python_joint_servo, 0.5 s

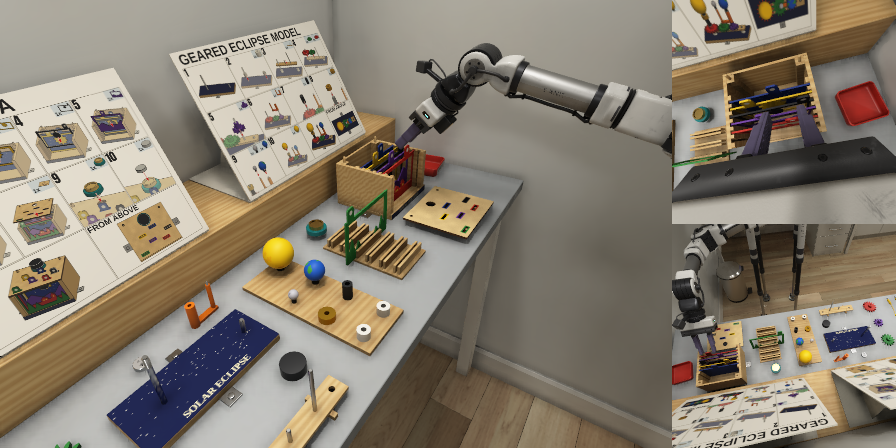R joints 74 76 -78 88 -106 62 3, 866 -270 897, 63 10 -77, 16 -99 -1, 36. Torso joints 605. Base. Camera 348 462 1260, 60 -58 -55, -71 -70 -4
arm.servo_j([1.287, 1.330, -1.355, 1.533, -1.847, 1.083, 0.044])
arm.gripper.move(0.036)
torso.move(0.605)
base.move(0.000, 0.000, 0.000)

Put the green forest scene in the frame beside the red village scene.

arm.servo_j([1.287, 1.344, -1.358, 1.844, -1.981, 1.175, 0.374])
